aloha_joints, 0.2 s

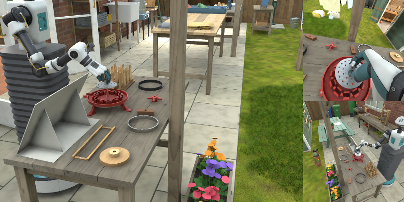R joints 28 7 97 16 -80 26, 597 -223 932, 12 39 -91, 97 -26 2, 16, tips 17 31 124, 24 63 125, 7 61 125, -10 43 56, -22 42 51. Torso joints 359. Base. Camera 1320 -1695 1509, -27 88 -40, 96 29 -1
[0.496, 0.128, 1.685, 0.287, -1.393, 0.448, 0.16, 0.017, 0.031, 0.124, 0.024, 0.063, 0.125, 0.007, 0.061, 0.125, -0.010, 0.043, 0.056, -0.022, 0.042, 0.051, 0.359, 0.000, 0.000, 0.000]

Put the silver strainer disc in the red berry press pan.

[0.446, 0.120, 1.618, 0.284, -1.278, 0.420, 0.01, 0.018, 0.047, 0.119, 0.022, 0.053, 0.121, 0.006, 0.054, 0.122, -0.011, 0.043, 0.056, -0.021, 0.041, 0.052, 0.360, 0.000, 0.000, 0.000]
